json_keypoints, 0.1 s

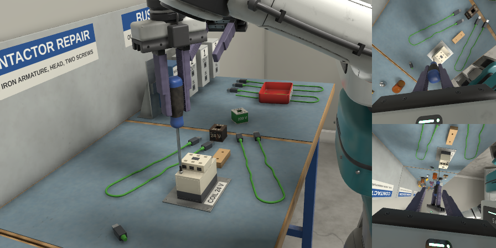R 431 -146 260, 17 89 -43, -98 19 0, 55. L 441 64 211, 0 1 -100, -72 -70 -1, 29. Base. Camera 218 734 478, 27 -88 -40, -96 -26 -7
{"right": {"points": [410.6, -252.2, 310.7, 468.0, -152.7, 259.6, 394.6, -138.4, 259.7]}, "left": {"points": [440.6, 63.1, 330.7, 423.4, 46.7, 210.6, 458.4, 80.7, 210.8]}, "base": [0.0, 0.0, 0.000]}

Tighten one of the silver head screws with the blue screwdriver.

{"right": {"points": [410.6, -251.9, 310.7, 468.0, -152.4, 259.6, 394.6, -138.2, 259.6]}, "left": {"points": [441.5, 64.5, 329.7, 432.2, 61.7, 209.7, 451.5, 67.2, 209.8]}}
